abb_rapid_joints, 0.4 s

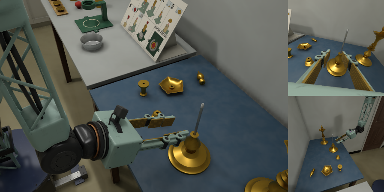R joints -27 61 114 112 64 2, 621 620 159, -4 92 -40, 100 6 5, 54. Torso joints 235. Camera 970 332 730, -63 34 -70, 46 89 2
MoveAbsJ [-27.2,61.1,113.6,112.5,64.4,2.4], vmax, fine, tool0;
g_MoveTo 53.8;
Set_torso [234.7];

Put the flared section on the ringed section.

MoveAbsJ [-32.5,51.2,113.6,102.3,43.0,15.0], vmax, fine, tool0;
